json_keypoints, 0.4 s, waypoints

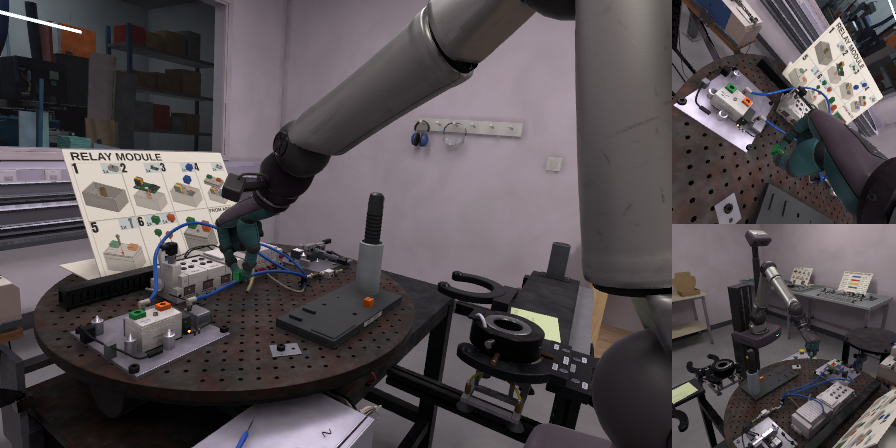R 576 -177 1017, 0 -15 -99, 98 -20 3, 2, tips 16 36 125, 16 60 125, 7 45 63, -10 43 56, -22 42 51. Base. Camera 224 356 1237, 34 -92 -21, -93 -36 9
{"arm": {"points": [576.0, -159.4, 1135.7, 565.8, -175.2, 1016.6, 587.1, -179.6, 1017.4], "thumb": [15.8, 35.5, 124.5], "index": [15.6, 59.6, 125.4], "middle": [6.8, 44.9, 62.5], "ring": [-10.4, 42.7, 56.3], "little": [-21.8, 41.7, 51.3]}, "base": [0.0, 0.0, 0.000]}

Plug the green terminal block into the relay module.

{"arm": {"points": [651.8, -82.7, 1141.2, 643.1, -98.7, 1022.2, 662.9, -102.9, 1023.0], "thumb": [17.1, 46.4, 121.3], "index": [17.0, 49.7, 122.3], "middle": [6.7, 44.9, 63.2], "ring": [-10.6, 42.9, 56.0], "little": [-21.4, 41.7, 51.3]}}
